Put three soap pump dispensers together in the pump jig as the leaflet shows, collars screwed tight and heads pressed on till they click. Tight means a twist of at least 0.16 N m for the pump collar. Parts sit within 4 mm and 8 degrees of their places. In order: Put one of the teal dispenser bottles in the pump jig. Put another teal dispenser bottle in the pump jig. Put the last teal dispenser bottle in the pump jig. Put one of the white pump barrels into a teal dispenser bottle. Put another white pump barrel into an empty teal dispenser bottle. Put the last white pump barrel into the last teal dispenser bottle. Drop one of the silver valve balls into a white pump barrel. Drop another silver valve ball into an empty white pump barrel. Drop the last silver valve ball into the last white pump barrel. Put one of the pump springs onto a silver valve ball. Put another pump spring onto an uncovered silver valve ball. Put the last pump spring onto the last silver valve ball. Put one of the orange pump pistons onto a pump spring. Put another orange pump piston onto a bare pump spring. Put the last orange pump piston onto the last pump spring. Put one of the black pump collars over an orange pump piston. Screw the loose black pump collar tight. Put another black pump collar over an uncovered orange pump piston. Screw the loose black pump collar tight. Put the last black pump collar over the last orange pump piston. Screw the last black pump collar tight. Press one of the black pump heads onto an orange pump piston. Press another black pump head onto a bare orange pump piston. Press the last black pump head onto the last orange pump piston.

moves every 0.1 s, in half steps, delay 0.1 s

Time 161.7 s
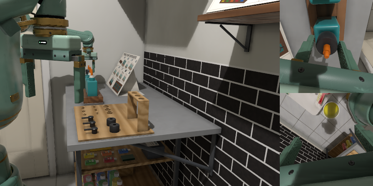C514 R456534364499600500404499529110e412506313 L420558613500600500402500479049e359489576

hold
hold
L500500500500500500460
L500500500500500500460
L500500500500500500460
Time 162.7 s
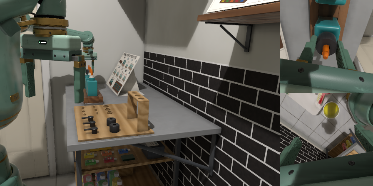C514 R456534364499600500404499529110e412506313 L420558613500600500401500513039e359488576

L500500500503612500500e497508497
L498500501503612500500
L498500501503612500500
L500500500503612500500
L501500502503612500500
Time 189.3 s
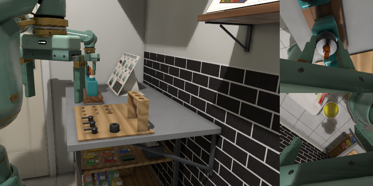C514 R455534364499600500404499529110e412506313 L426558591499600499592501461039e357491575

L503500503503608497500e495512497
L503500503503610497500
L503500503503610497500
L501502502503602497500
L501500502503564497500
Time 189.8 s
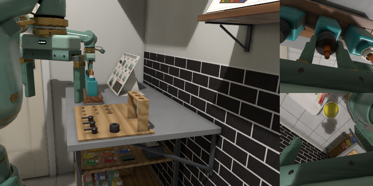C514 R455534364499600500404499529110e412506313 L426558591499600499508499400039e357492575

hold
L503500503
hold
L503500503502500499510
hold
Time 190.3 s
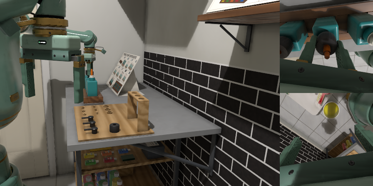C514 R456534364499600500404499529110e412506313 L427558591499600499497499400048e357492575

hold
hold
L499498498500494497500
L499498498500456497500
L500500500500416500500e503502500
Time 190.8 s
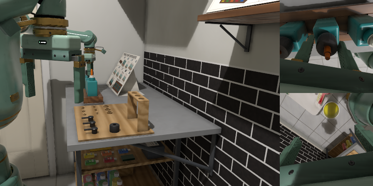C514 R456534364499600500404499529110e412506313 L427558591501600500510500401049e356492575

L500500500498398501500
L500498500497396500500
L499498498499396498500
L500500500500396500500e499502498
L500500500498396501500
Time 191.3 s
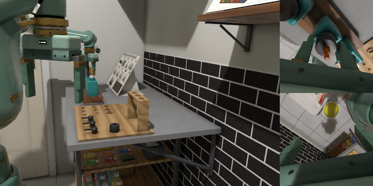C514 R456534364499600500404499529110e412506313 L427558591500600500588500452049e357492575

L500498500497394500500
L498500501499394498500
L498500501500394500500
L499500498498396501500
L502498499497396500500e502502499
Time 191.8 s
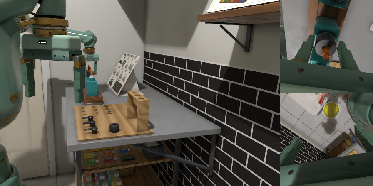C514 R456534364499600500404499529110e412506313 L427558591500600500589500546049e357490575

L500498500499396498500
L500498500499394498500
L497500500497394500500
L500500500497396500500
L500500500498396501500e502500499
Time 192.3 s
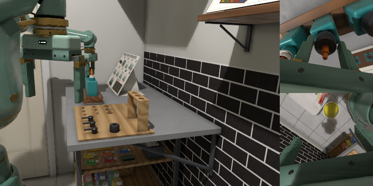C514 R456534364499600500404499529110e412506313 L427558591500600500511500599049e357489575

L500498500498396501500
L500498500499396498500
L499500498499396498500
L499500498497394500500
L500498500497396500500e502502499
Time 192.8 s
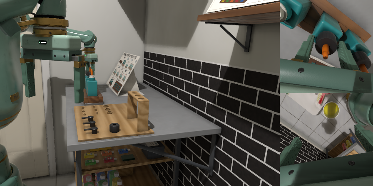C514 R456534364499600500404499529110e412506313 L427558591500600500417500556049e357489576

L500498500499396498500
L500498500499402498500
L498500501498440501500
L500500500500478500500
hold
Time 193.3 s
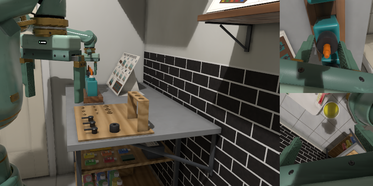C514 R456534364499600500404499529110e412506313 L427558591500600500400500502049e357488576

L499500498500500500460
L498498501500502500460
L500498500500502500460
L500500500500500500490
L500500500500508500490
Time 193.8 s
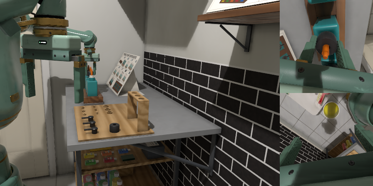C514 R456534364499600500404499529110e412506313 L427558591500600500400500503039e357488576

L500500500500546500490
L500500500502588499500
L500500500503608500500e497508497
L500500500503612500500
L498500501503612500500
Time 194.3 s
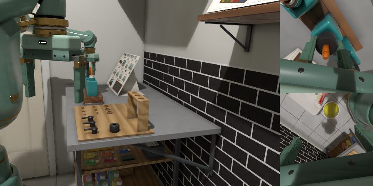C514 R456534364499600500404499529110e412507313 L427558591500600499429501570039e357489576

L498500501503614500500
L498500501503612500500
L500500503506612500500e500506497
L500500503506612500500
L500500503504614499500
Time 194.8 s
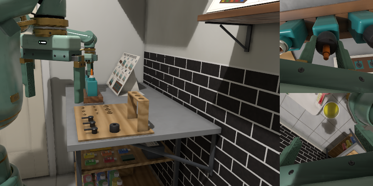C514 R456534364499600500404499529110e412506313 L427559591500600498536502593039e357490576

L500500503504612499500
L500500503506612498500e495508497
L501500504506612498500
L501500504506612498500
L501500504506612498500
